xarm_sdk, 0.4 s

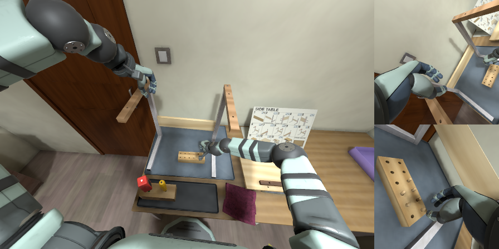R 561 -59 96, 1 -1 -100, 92 39 0, 18, tips 13 24 104, 20 55 106, 5 55 105, -8 34 55. L 505 182 564, 1 -1 -100, -95 31 -1, 18, tips 13 -24 104, 20 -55 105, 6 -55 105, -8 -34 55. Base. Head 6 48. Camera 134 8 821, 67 6 -74, 10 -100 0
right.set_servo_cartesian([561.1, -58.8, 96.4, 179.7, 0.5, 113.2])
right.set_gripper_position(194)
right.move_thumb(12.6, 23.9, 104.3)
right.move_index(20.1, 54.7, 105.5)
right.move_middle(4.9, 55.1, 105.1)
right.move_ring(-8.5, 34.0, 55.3)
left.set_servo_cartesian([504.6, 181.6, 564.5, -179.5, -0.2, -108.0])
left.set_gripper_position(189)
left.move_thumb(12.5, -24.3, 104.2)
left.move_index(20.4, -54.9, 105.4)
left.move_middle(5.6, -54.8, 105.3)
left.move_ring(-8.3, -33.9, 55.4)
base.move(0.0, 0.0, 0.0)
head.move(5.5, 47.8)

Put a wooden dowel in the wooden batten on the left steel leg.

right.set_servo_cartesian([560.3, -56.3, 79.4, 179.8, 0.5, 113.2])
right.set_gripper_position(193)
right.move_thumb(12.9, 24.3, 104.3)
right.move_index(20.1, 54.9, 105.6)
right.move_ring(-8.5, 33.7, 56.0)
left.set_servo_cartesian([504.8, 181.8, 564.4, -179.5, -0.2, -108.0])
left.set_gripper_position(190)
left.move_thumb(12.6, -24.3, 104.2)
left.move_index(20.4, -55.5, 105.4)
left.move_middle(5.2, -54.6, 104.7)
left.move_ring(-8.2, -33.9, 55.5)
base.move(0.1, 0.0, 0.0)
